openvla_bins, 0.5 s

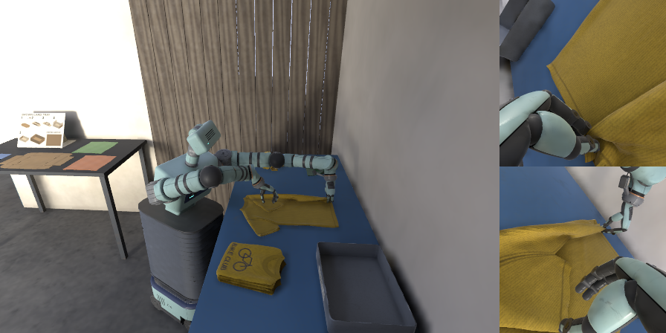R 97 178 1483, 2 91 42, 99 -6 8, 35, tips 12 15 104, 18 63 105, 3 64 105. L 423 182 1535, 11 76 64, -1 -64 77, 0, tips 13 -31 105, 18 -43 106, 3 -38 105. Base. Camera 848, -2 -91 -42

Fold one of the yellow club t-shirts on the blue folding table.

128 128 128 128 128 128 112 128 128 128 128 128 128 128 128 128 127 128 128 128 128 128 0 128 128 128 128 128 128 128 128 128 128 128 128
